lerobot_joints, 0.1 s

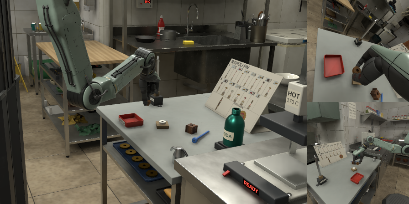R joints -48 12 99 13 -74 -21, 414 462 134, 2 2 -100, 35 94 3, 13, tips 19 33 148, 20 78 150, 8 54 76, -13 51 67. Torso joints 753. Base. Camera 256 -1158 663, 11 94 -31, 99 -10 4
{"j1.pos": -47.7, "j2.pos": 11.7, "j3.pos": 98.7, "j4.pos": 13.5, "j5.pos": -74.1, "j6.pos": -21.4, "grip.pos": 12, "thumb_x.pos": 19.2, "thumb_y.pos": 33.5, "thumb_z.pos": 148.2, "index_x.pos": 20.4, "index_y.pos": 78.0, "index_z.pos": 150.3, "middle_x.pos": 8.0, "middle_y.pos": 53.7, "middle_z.pos": 76.3, "ring_x.pos": -13.4, "ring_y.pos": 51.1, "ring_z.pos": 67.0, "t1.pos": 753.0, "forward.pos": 0.0, "left.pos": 0.0, "turn_left.pos": 0.0}

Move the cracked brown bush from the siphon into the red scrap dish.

{"j1.pos": -52.6, "j2.pos": 11.6, "j3.pos": 96.6, "j4.pos": 13.4, "j5.pos": -71.4, "j6.pos": -20.9, "grip.pos": 0, "thumb_x.pos": 21.7, "thumb_y.pos": 57.4, "thumb_z.pos": 141.1, "index_x.pos": 24.8, "index_y.pos": 52.5, "index_z.pos": 142.0, "middle_x.pos": 8.0, "middle_y.pos": 53.2, "middle_z.pos": 76.9, "ring_x.pos": -13.3, "ring_y.pos": 51.2, "ring_z.pos": 67.0, "t1.pos": 753.0, "forward.pos": -0.2, "left.pos": 0.0, "turn_left.pos": 0.0}
